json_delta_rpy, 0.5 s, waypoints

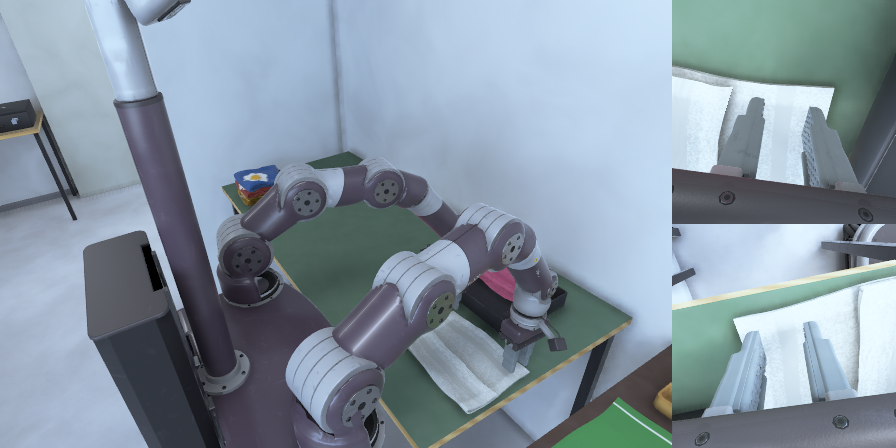R 539 -126 834, -8 -2 -100, -100 0 8, 33. L 532 93 838, -6 2 -100, 100 0 -6, 33. Base. Camera -87 -533 1629, 38 77 -52, 87 -48 -7

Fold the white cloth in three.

{"right": {"position": {"x": 26.8, "y": 2.7, "z": -14.9}, "rotation": {"roll": 0.3, "pitch": -0.7, "yaw": -0.3}}, "left": {"position": {"x": 25.5, "y": 0.4, "z": -15.4}, "rotation": {"roll": -0.2, "pitch": -0.7, "yaw": 0.0}}}
